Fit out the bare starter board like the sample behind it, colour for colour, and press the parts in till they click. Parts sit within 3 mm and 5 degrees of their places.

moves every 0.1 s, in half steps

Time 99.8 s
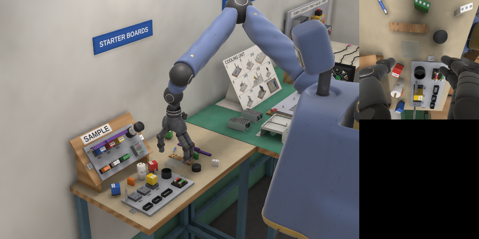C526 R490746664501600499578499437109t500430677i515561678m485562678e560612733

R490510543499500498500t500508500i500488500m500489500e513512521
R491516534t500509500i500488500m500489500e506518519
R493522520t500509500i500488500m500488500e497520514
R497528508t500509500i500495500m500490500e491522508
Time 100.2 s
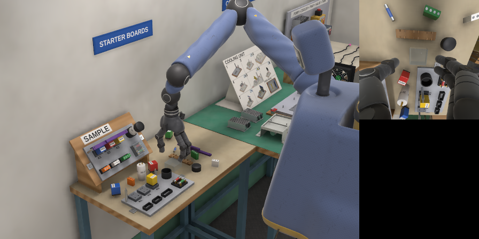C526 R488750671502600499578498437085t500440677i515548678m485549678e562615737

R500522500t500509500i500495500m500495500e492516506
R501516497t500509500m500497500e493514505
Rt500509500e498510505
R501502497t500503499i500496499m500495499
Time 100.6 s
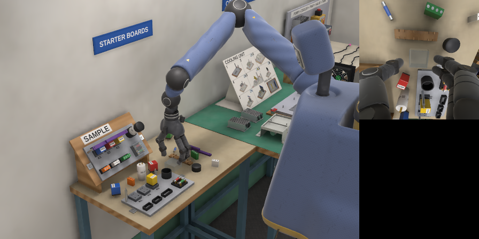C526 R488753671501600499578498437071t500451677i515545678m485545678e560617737

Rt500513498i500487498m500487498
Rt500503500i500497500m500498500
R501500497i500503501m500504501
R502516499i500507501m500507501
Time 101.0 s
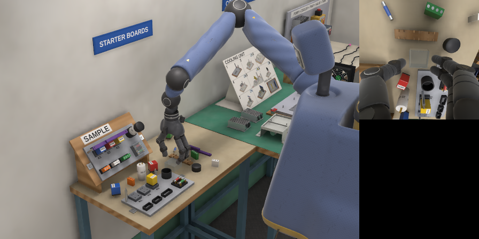C526 R488754671501600499578498437063t500455677i515541678m485542678e560617737

R502532499
R500536500
R499528498e489520505
R501516497e495510504
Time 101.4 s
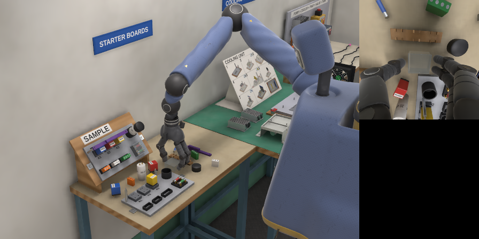C526 R488761671502600499578498437066t500455677i515544678m485544678e558622738

Re499504503
hold
Rt500505500i500496500m500496500
Ri500495500m500495500
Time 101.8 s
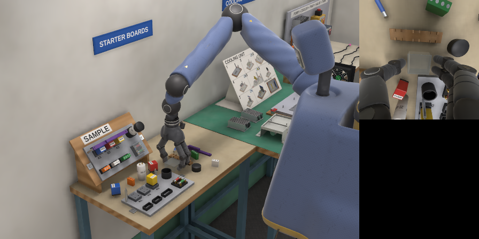C526 R488761671501600499578498437063t500457677i515542678m485542678e557622738

Rt500505500i500495500m500495500
Rt500506500i500495500m500495500
Rt500506500i500495500m500495500
Rt500506500i500495500m500495500
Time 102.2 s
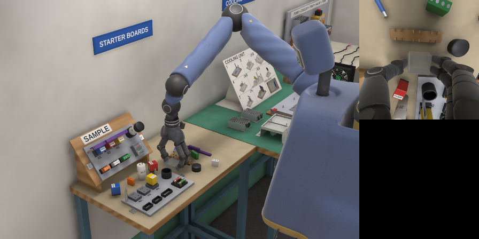C526 R488761671501600499578498437052t500463677i515537678m485537678e557622738

Rt500502500i500499500m500499500
Rt500510497i500493498m500493498
Rt500518495i500487497m500487497
Rt500523493i500483496m500483496
Rt500522493i500483496m500483496
Rt500522493i500482496m500482496
